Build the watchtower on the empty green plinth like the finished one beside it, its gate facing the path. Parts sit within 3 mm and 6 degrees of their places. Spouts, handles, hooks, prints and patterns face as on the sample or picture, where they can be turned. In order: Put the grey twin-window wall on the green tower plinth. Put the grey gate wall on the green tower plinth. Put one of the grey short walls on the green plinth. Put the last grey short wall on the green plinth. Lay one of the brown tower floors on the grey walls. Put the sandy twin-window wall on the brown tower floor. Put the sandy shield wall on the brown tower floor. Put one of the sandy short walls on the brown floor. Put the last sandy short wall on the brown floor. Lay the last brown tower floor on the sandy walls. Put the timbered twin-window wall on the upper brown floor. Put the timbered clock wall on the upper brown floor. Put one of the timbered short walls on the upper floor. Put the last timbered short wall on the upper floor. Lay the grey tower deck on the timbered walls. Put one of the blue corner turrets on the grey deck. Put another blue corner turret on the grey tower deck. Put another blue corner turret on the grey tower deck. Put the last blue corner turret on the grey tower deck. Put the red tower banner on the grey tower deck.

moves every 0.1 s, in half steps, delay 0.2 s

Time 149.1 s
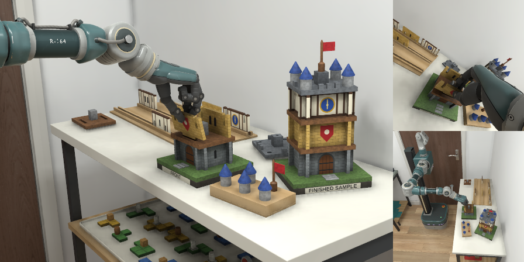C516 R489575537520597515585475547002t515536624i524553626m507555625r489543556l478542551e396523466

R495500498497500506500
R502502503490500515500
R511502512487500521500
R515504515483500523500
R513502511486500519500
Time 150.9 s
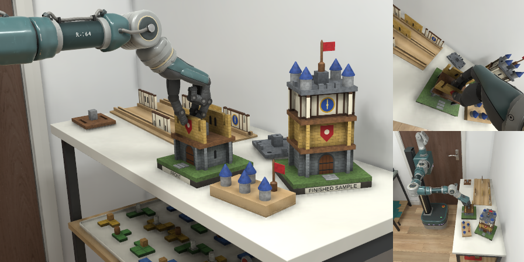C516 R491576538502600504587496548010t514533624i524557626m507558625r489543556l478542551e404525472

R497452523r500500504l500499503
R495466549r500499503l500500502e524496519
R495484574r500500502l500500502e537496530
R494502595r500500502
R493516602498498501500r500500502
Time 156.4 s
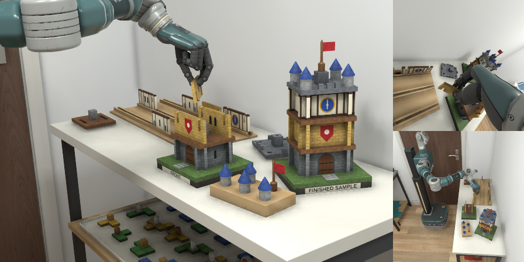C516 R496564575512599496594488469002t515537625i524554626m507555625r490542556l478542551e431521508

R509476433498538497500
R509476433497538495500
R509476433495540496500t503512496r499501500
R509476433495540496500
R510476435495538496500
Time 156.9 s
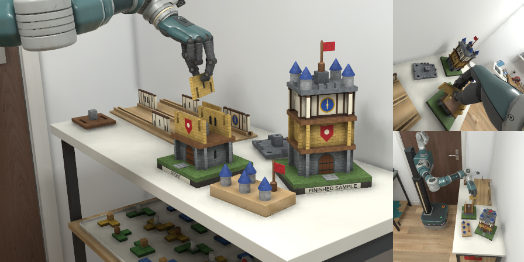C516 R499558557513599490578484440002t515537625i524554626m507555625r490543556l478542551e430521506

R510482428495536496500
R510490423496534497500e493492488
R509510431496524497500
R508526445497514499500
R502538467
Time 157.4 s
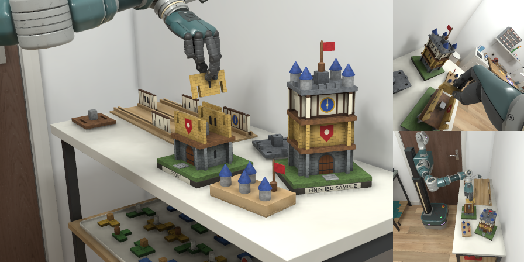C516 R502556538512598484556480420002t515537625i524554626m507555625r490543556l478542551e429520503

R499534487
R496522497499500498500
hold
hold
hold
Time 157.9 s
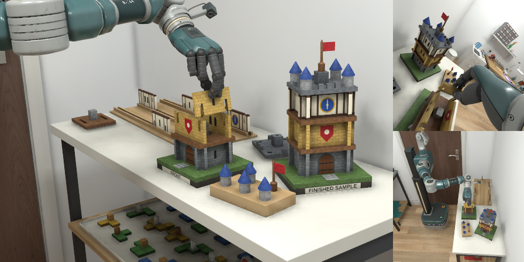C516 R503563534512598483554479419002t515537625i524554626m507555625r490543556l478542551e428522501

hold
R498498501500502500500
R498502501501506497500
R497506502502510495500
R497508502502508495500
R498508501
R498510501
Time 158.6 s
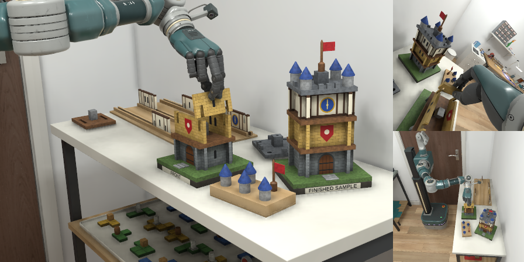C516 R503564534513598483550478416002t515537625i524554626m507555625r490543556l478542551e428523502

R496510500
R496510500
R497510499
R498510501
R498510501
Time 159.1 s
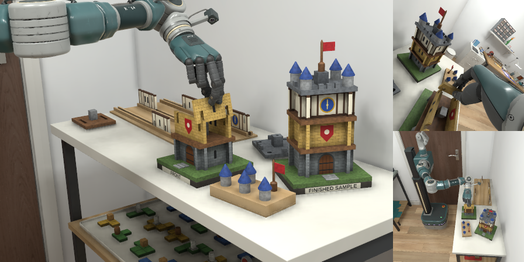C516 R503567534514598483549478416002t515537625i524554626m507555625r490543556l478542551e428524502

R497510502
R496510500t504512496
R497510502
R497508502
R497504502504500503500
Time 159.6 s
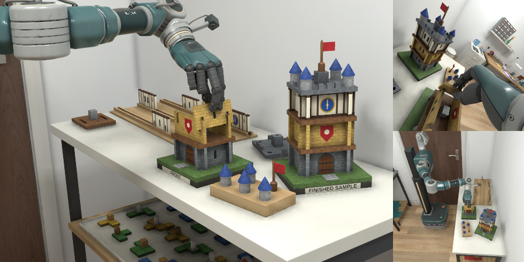C516 R503570534514598483549478416002t516537625i524554626m507555625r490543556l478542551e428525502

R497502502507500505500
R499502498512500509500
R500504496518500511500
R501504493520500512500
R501506493518500513500
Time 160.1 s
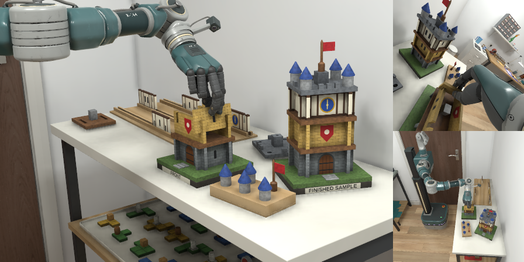C516 R503572534509599489550486415002t516537625i524554626m507555625r490543556l478542551e428525501

R500508496511500508500
R499510498
R498510501
R497510502
R497510502
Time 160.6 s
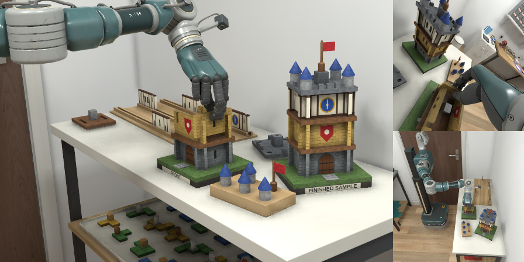C516 R504574533502600499551498414002t516537625i524554626m507555625r490543556l478542551e427526500

R498510501
hold
hold
hold
Rt502509497i499494498m499496499
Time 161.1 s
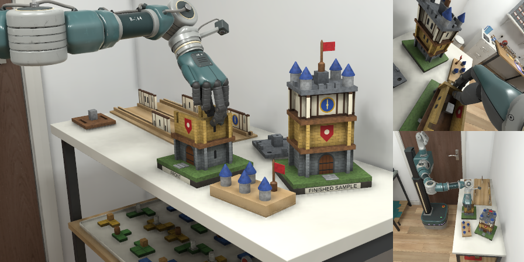C516 R504576533502600499550498414003t516537625i524554626m506555625r490543556l478542551e427527500

R497498499t501503499i500498499m500499499
Rt500499500i500501500m500501500
Rt500499500i499502500m500502500
Rt500498500i500502500m500502500
R497494502t500498500i500503500m500503500
R497478502t500495500i500507500m500505500r500499501l500499501e500488500
R497460504t500490500i499513500m500510500r500500503l501497503
R498450513t500492499i499510499m500509500r500498506l500499504
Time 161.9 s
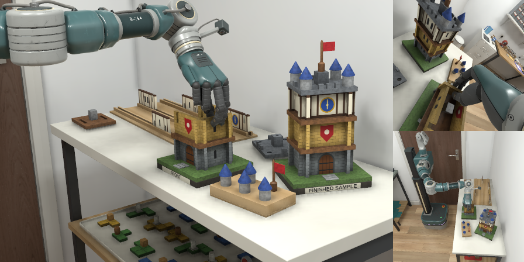C516 R504576533502600499550498414009t515534625i524557626m507558625r490543556l478542551e427526500

R497454527500498500500r500499503l501499503
R497468557500490500500t500499500r501497504l501500505
R496486580500482500500r500498504
R500500590500472500500l500500504
R498508583500464500500r500500502l500500502
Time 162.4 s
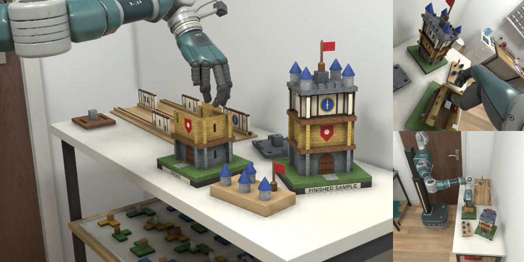C516 R504566541502600500554499416028t515525624i523568625m507568625r490540562l479539556e430523505

R498512574500460500500r500501501
R497514573500460500500r500501501e508500518
R497514573501460502500e510500522
R498512574501462502500r500500501e508502523
R497512573500462500500e508506523
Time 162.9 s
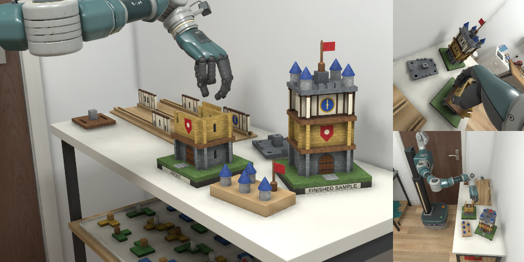C516 R504569560502600500576499435028t515526625i523568625m507568625r490540565l478539559e432524511

R497512573502460499500e507508526
R497512573502460499500e509504525
R497512573500462500500e506508531
R498512574500462500500e509506532
R498512574500460500500
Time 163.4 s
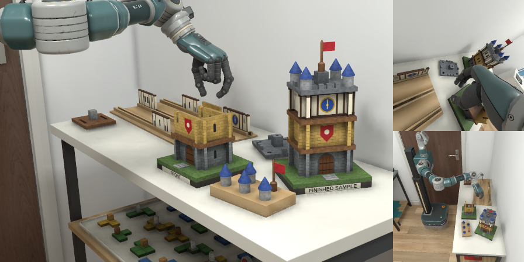C516 R504573581501600500595499468027t515526625i523568625m507568625r490540566l478539559e434525519

R499512572502460499500
R497512573500460500500
R497514573500462500500
R498512574500462500500
R497514573502462499500
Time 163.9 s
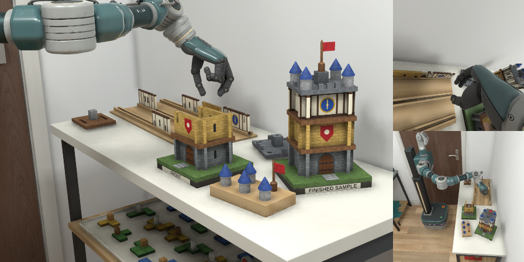C516 R504576600500600500600500503027t515526625i523568625m507568625r490540566l478539559e436527528

R497512573502460499500
R498512574500460500500
R497514577500462500500
R497520582500468500500e495508569
R498524579501476497500
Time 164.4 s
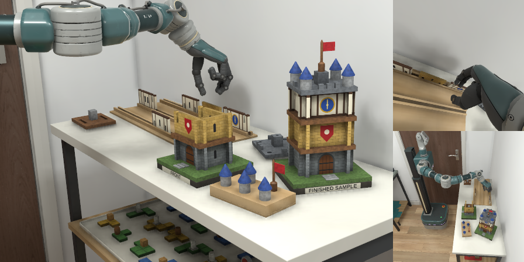C516 R505580619499600500593501537027t515526625i523568625m507568625r490540566l478539559e437530541

R496526559501486497500
R495528532
R499516510
R497504504500500500500
hold
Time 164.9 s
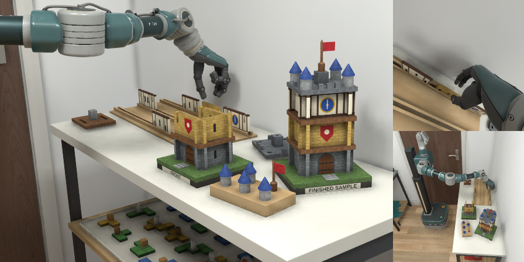C516 R505587633500600500586500551027t515526625i523568625m507568625r490540566l478539559e435533553

hold
hold
hold
R497510499t500506500i500496500m500495500
R498520497
R496528497i500496500m500495500
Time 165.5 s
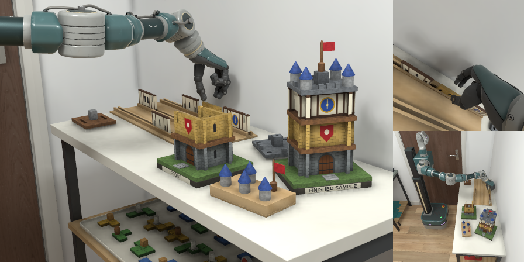C516 R505587634500600500586500551026t515527625i523568625m507567625r490540566l478539559e435533553

R497528499t500505500i500496500m500495500
R497522502t500505500i500496500m500495500
R498514501i500496500m500495500
R496506500t499505500i500496500m500495500
Rt499505500i500496500m500495500
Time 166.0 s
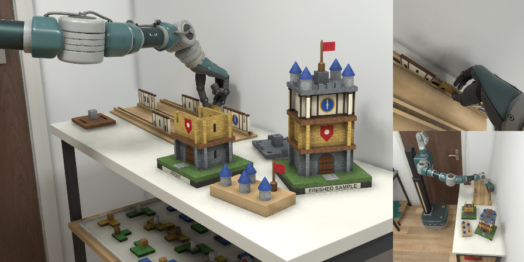C516 R505594633500600500586500551010t516535625i523561625m507559625r490540566l478539559e435536554

Rt500505500i500495500m500495500
R497500499t500500499i500495500m500500499
Rt500500499i500495500
Rt500506499i500499500m499497499
Rt501512498i500499499m499494499r500500499l500500499
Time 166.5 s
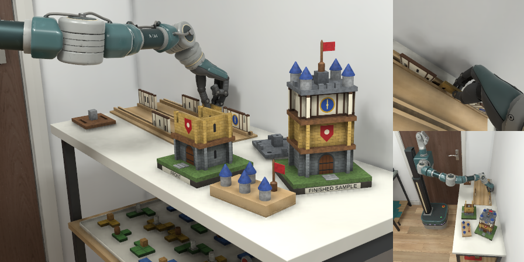C516 R505594633500600500586500551005t515536625i524555626m507556625r490540566l478539559e435536554

Rt501516496i499497498m499493498r500500497l501500497
R497490499t501515495i499495498m500493497
R497476499m500492496r500500497
R495458487502502499500t501513495r500500497l501501498
R489450465502506499500i499494498l501500498
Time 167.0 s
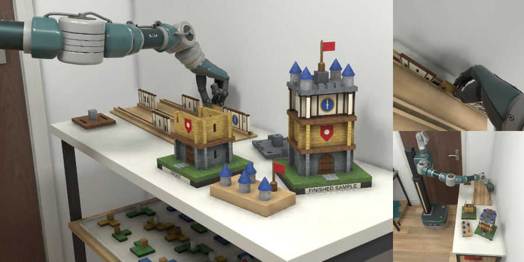C516 R505593633500600499586501551002t515539625i524556626m507556626r490540563l479539556e435536554

R487452441501516497500r500500497l500500498
R486460430501528497500r500500497l500500498e506478433
R486470430502536495500e503480439
R486474434502540495500r500501498l500501498e500482447
R486478437502540495500
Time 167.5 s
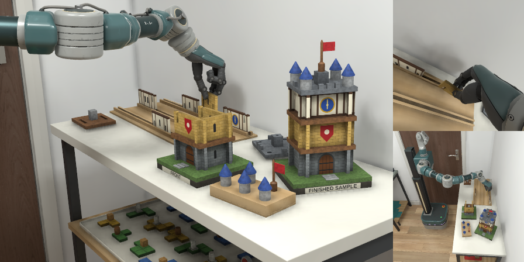C516 R503582619503600501594497535002t515538625i524556626m507555626r490540559l479540553e437530538

R486476439500540496500
R486474439500538496500r500501499l500501499
R486476439500538496500
R487478436500540496500
R486476439498540497500m499492496r499501499
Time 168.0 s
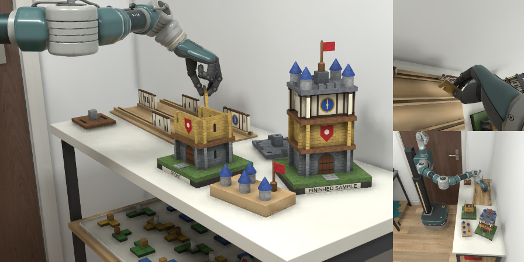C516 R500577603508600500600492500002t515538625i524556626m507555626r490541557l478541552e436527527

R486476439497540495500
R486476439497538495500
R486476439497538495500t501513496r500502499e497486483
R486476439497540495500
R487476441497540495500
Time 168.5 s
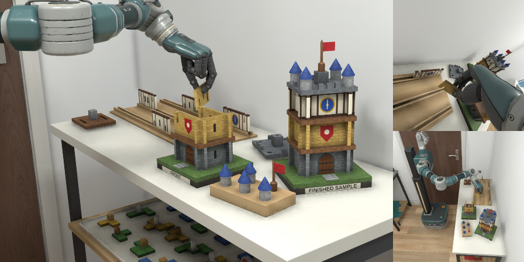C516 R497571587512599496593488466002t515538625i524556626m506555626r490542556l478541551e435525520

R487476441496540497500
R488476438496540497500
R488478438495538496500
R488476438495538496500
R488476438495540496500
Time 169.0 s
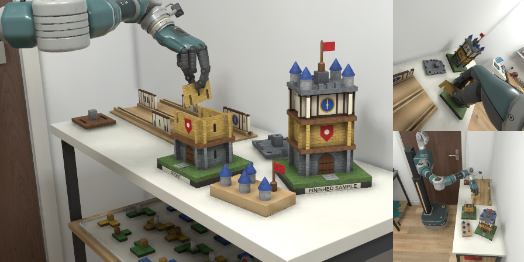C516 R495565571513599489575483436002t515538625i524556626m506555626r490543556l478541551e434524516

R486476434496536497500e494490481
R486480430496528497500e489488467
R488490438497518499500e487490464
R491508459e491500475
R495512482
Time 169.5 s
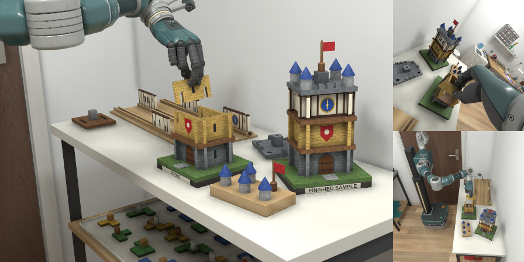C516 R492561553512598483554480419002t515538625i524556626m506555626r490543556l478541551e432521510

hold
hold
R497498502
hold
R497502502497498499500
R495506503495494498500
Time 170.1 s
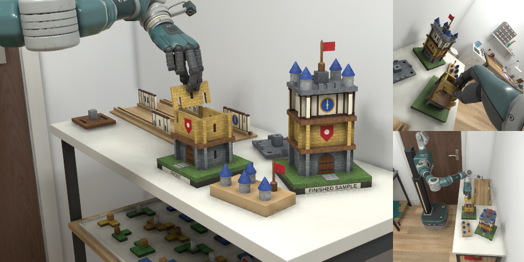C516 R492563551511598483554480418002t515538625i524556626m506555626r490543556l478541551e431522508

R496508505495492498500
R497508502t500512496m499491496
R497510499
R497510499
R497510502
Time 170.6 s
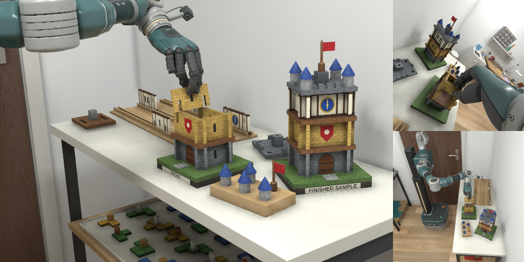C516 R492565551513597481557477421002t515538625i524556626m506555626r490543556l478541551e431523508

R497510502
R497510502
R498510501
R498510501
R496510500
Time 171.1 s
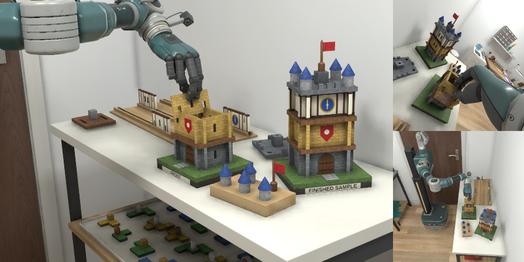C516 R492568552513597481557477421002t515538625i524556626m506555626r490543556l478541551e431524508

R496510500
R497510502
R497508502503500501500
R497504502504500503500
R497500499510500506500
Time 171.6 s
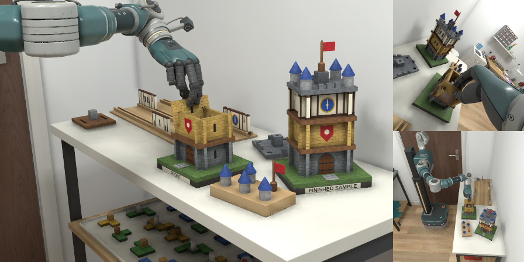C516 R491571552512597481557477421002t515538625i524556626m506555626r490543556l478541551e431525508

R501502497515500510500
R502504495520500512500
R502506495521500513500
R502508495518500511500
R499510498
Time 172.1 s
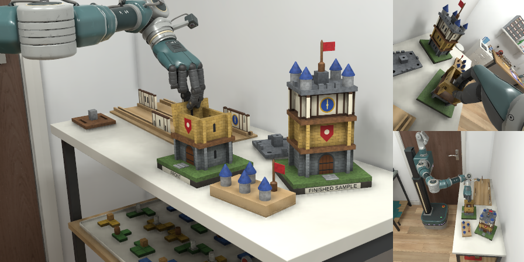C516 R492572551504600494558493419002t515538625i524556626m506555626r490543556l478541551e430525505

R497510499
R497508499
R497510499
R497510499
R497508499
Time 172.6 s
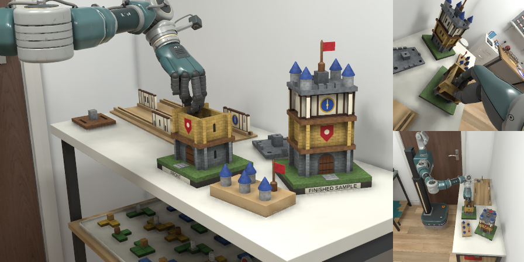C516 R492575551501600498559498419002t515538625i524556626m506555626r490543556l478541551e429526504

hold
R498500501
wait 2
Rt500506498i499497499m500496498
R498498501t501500500i500499500m500499500
Rt500499500i500501500m500501500
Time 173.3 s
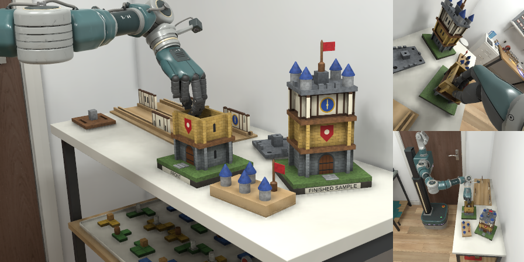C516 R492576551501600498558498419002t515538625i524556626m506555626r490543556l478541551e429527504

Rt500499500i500502500m500502500
Rt500499500i500503500m500503500
R496494500t500498500i500503500m500503500
R496480500t500492499i500508500m500508500r500498503l500499502e503486501
R497464502t500488499i500512500m500512500r500499503l501498505
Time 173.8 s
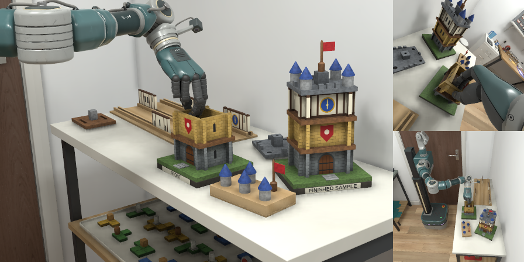C516 R492576551501600498558498419007t515535625i524558626m506557626r490543556l478541551e429527504

R491458509t500487499i500513500m500513500r500498506l500499504
R479464521i500508500r500499504
R464480543500494500500t500496500l500500502
R451496564500486500500r500500502
R442510576498476501500r500500502
